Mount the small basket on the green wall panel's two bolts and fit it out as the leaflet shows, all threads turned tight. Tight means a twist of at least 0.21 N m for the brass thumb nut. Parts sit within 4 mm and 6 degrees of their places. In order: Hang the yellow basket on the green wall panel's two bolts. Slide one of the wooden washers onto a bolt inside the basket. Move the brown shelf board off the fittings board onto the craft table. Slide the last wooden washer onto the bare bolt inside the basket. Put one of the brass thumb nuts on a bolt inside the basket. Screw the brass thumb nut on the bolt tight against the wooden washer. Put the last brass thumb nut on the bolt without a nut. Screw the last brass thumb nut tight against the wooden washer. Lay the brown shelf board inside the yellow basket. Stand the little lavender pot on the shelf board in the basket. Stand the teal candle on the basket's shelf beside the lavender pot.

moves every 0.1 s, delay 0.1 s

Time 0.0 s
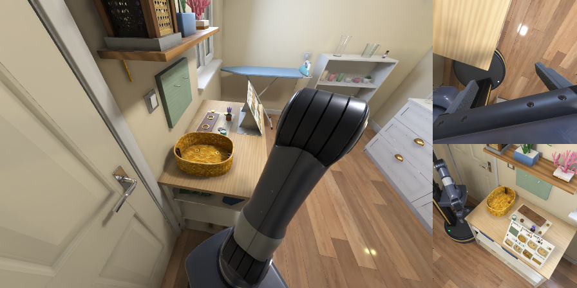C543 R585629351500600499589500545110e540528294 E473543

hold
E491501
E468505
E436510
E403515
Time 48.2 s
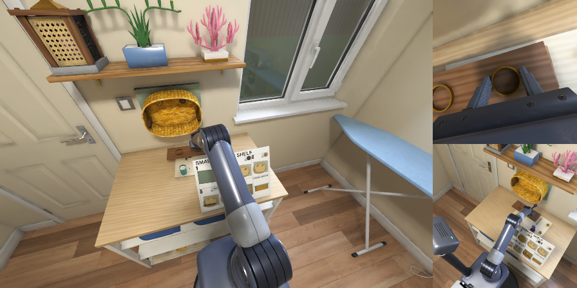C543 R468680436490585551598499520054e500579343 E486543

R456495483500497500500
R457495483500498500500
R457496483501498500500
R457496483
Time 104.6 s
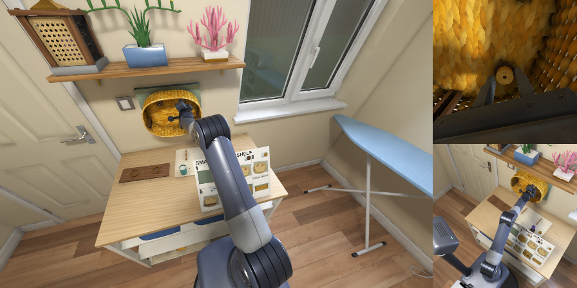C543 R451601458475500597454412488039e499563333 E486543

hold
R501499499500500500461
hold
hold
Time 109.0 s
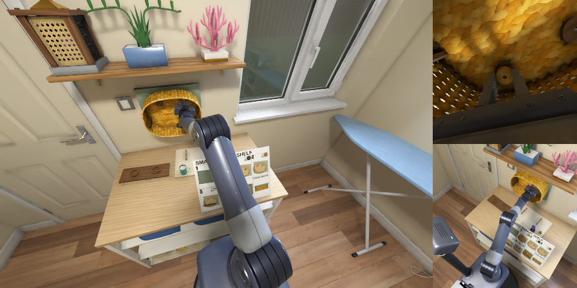C543 R451601458475500597407473476029e499563333 E486543

hold
hold
hold
hold
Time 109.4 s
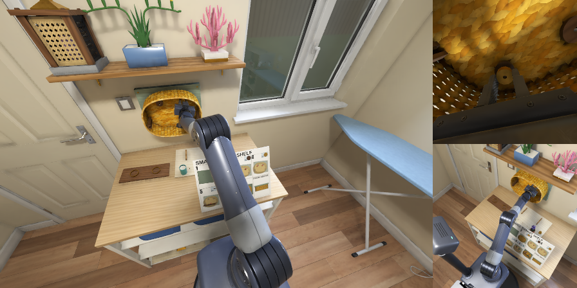C543 R451601458475500597407473476029e499563333 E486543

hold
hold
hold
hold
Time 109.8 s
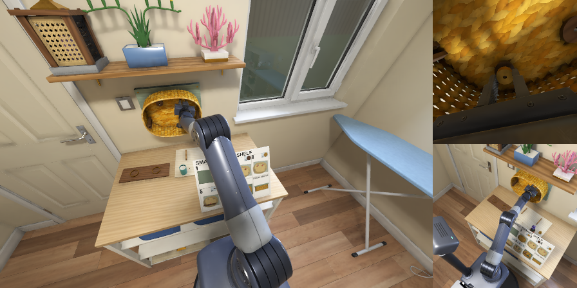C543 R451601458475500597407473476029e499563333 E486543

R501497499501500500510
hold
R501498499
hold
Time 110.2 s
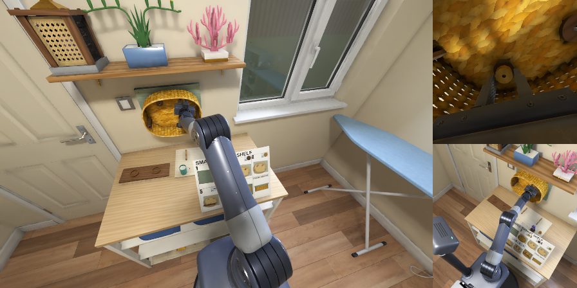C543 R451600458475500597407473476039e499563333 E486543

R501500499501500497500
R501499499506500478500
R501499499511500457500
R502499500513501448500
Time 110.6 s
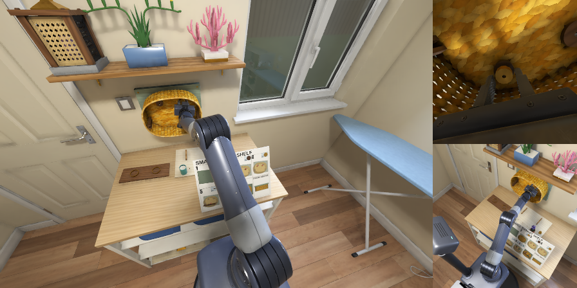C543 R451601458475500597404488475039e499563333 E486543

R502499499514501446500
R501500499514500446500
R501499499514500446500
R501499499514500446500
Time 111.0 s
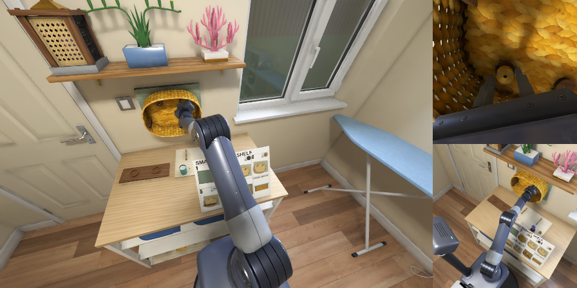C543 R451601458475500597426564481039e499563333 E486543

R501499499515500445500
R501499499514500446500
R501499499514501445500
R501498499514500446500
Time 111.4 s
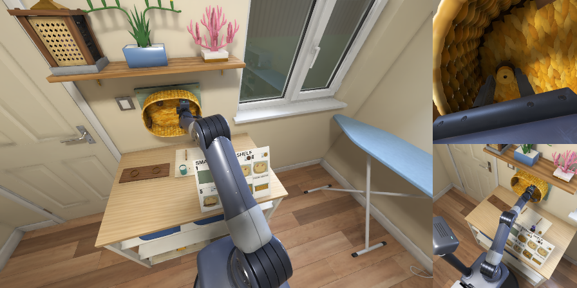C543 R451601458475500597488599497039e499563333 E486543

R501499499514500446500
R502499499514500446500
R501499499514500446500
R501499499514500446500
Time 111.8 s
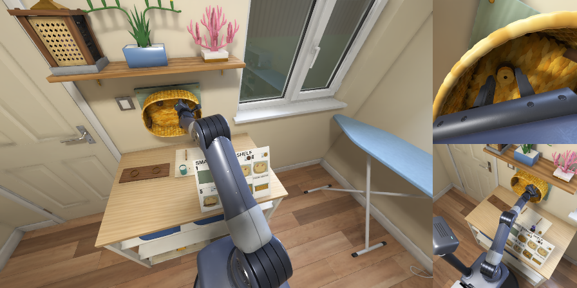C543 R451601458475500597564575516039e499563333 E486543

R501499499515501446500
R501499499515501446500
R501499499514500446500
R501499499514500446500
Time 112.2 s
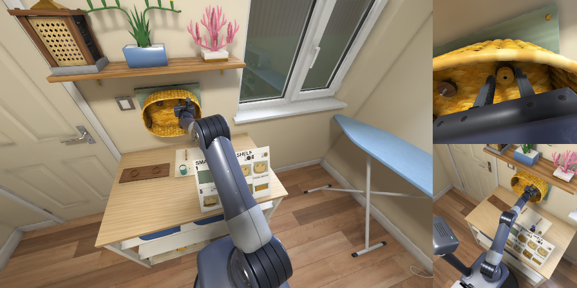C543 R451601458476499597597490524039e499563333 E486543

R502499499514501445500
R502499499514501445500
R501498499514500445500
R501499499514500447500
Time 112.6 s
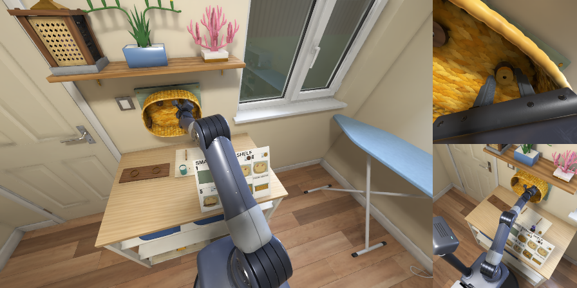C543 R451601458475500597557419514039e499563333 E486543

R501498499514500447500
R501499499515500445500
R501499499514500449500
R502499500508501469500
